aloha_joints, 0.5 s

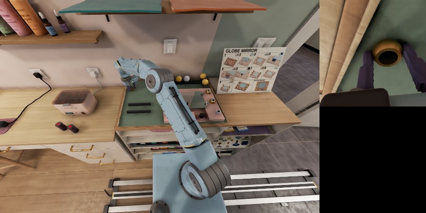R joints -24 59 25 52 -46 85 -20, 624 383 25, -1 1 -100, 64 -77 -1, 41. Torso joints 435. Base. Camera 15 181 576, 62 -3 -78, -4 -100 0
[-0.427, 1.038, 0.428, 0.914, -0.801, 1.485, -0.346, 0.56, 0.435, 0.000, 0.000, 0.000]

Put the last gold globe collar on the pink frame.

[-0.398, 0.987, 0.444, 0.972, -0.803, 1.480, -0.324, 0.02, 0.435, 0.000, 0.000, 0.000]
